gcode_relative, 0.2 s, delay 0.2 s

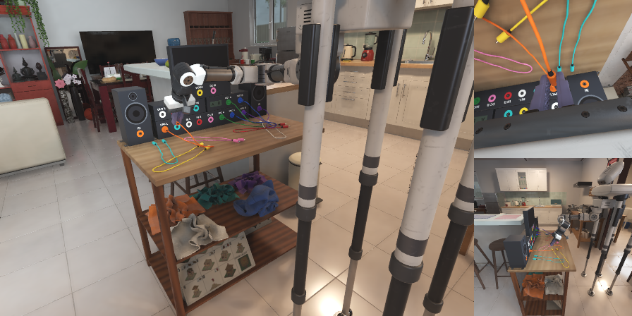R 715 276 933, 52 3 -85, -6 100 0, 13. Base. Camera -313 671 1209, 77 -51 -39, -57 -82 -5

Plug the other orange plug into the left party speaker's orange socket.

G91 G1 X32.9 Y30.2 Z-15.5 A-0.3 B-0.2 C-0.6 S0.2
